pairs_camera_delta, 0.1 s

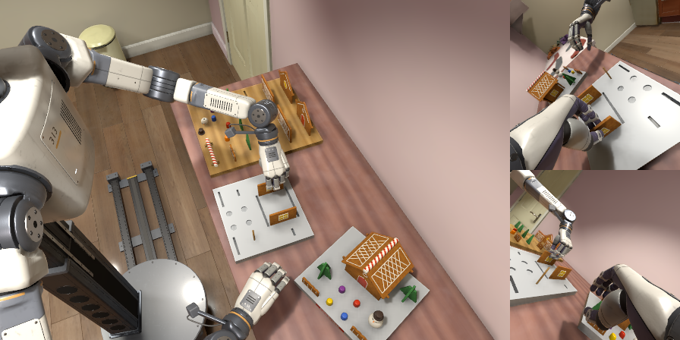R 36 269 988, 43 -3 90, 38 -90 -21, 30, tips 15 24 124, 21 69 126, 4 69 125, -12 70 122, -27 72 109. L 45 39 1204, 6 58 81, -25 -78 58, 4, tips 15 -37 125, 21 -57 125, 4 -56 124, -10 -40 66, -22 -39 59. Base. Camera 1070, -7 -58 -81

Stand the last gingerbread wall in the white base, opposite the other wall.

R: position x=+0 y=+0 z=+0 grip=+1 thumb thumb_x=+0 thumb_y=-1 thumb_z=+0 index index_x=+0 index_y=-1 index_z=+0 ring ring_x=+0 ring_y=+1 ring_z=+0 little little_x=+0 little_y=+0 little_z=+0 | L: position x=-1 y=-8 z=-9 grip=+11 thumb thumb_x=+0 thumb_y=+7 thumb_z=+0 index index_x=+0 index_y=-8 index_z=+0 middle middle_x=+0 middle_y=-8 middle_z=+0 ring ring_x=+0 ring_y=+0 ring_z=+0 little little_x=+0 little_y=+0 little_z=+0 | base forward=+0 left=+0 turn_left=+0.0
